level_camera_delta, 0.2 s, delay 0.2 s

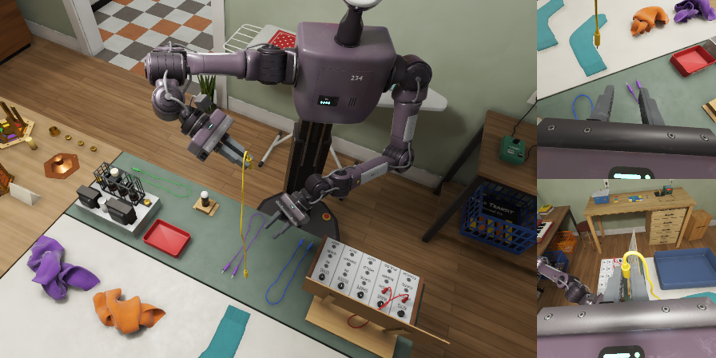R -8 640 522, 82 42 -38, -42 0 -91, 10. L 82 1061 576, -67 57 -47, -58 0 82, 34. Base. Camera 1277, 5 80 59, 100 -7 0

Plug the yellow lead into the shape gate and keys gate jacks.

R521501495500501500490 L500500500500500500500 B500500500
